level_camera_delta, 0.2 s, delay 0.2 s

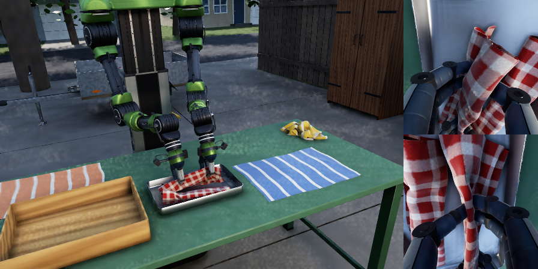R -117 626 1036, 4 98 18, -36 -15 92, 0, tips 0 -7 144, 12 8 146, -12 8 146. L -7 623 1072, -6 99 14, 38 15 -91, 0, tips 0 6 143, 12 -7 145, -12 -9 146. Base. Camera 673, -2 39 92, 100 5 0

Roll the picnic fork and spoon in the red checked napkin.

R495506513502500501501t500503499i500498499m500499499 L494506514502500501501t500497499i500503499m500503498 B500500500
